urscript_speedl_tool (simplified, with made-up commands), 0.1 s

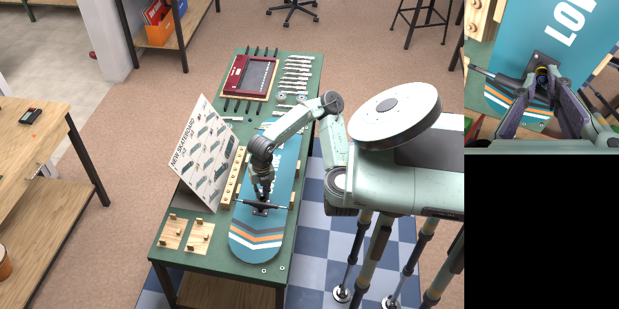R 28 1217 951, 0 100 0, 97 0 23, 17. Base. Camera 1346, -5 72 69, 100 7 0

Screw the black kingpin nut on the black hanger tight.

speedl(in_tool([0.003, -0.003, 0.001, 0.00, 0.00, 1.31]), a=5)
rq_move(198)
set_base([0.000, 0.000, 0.00])
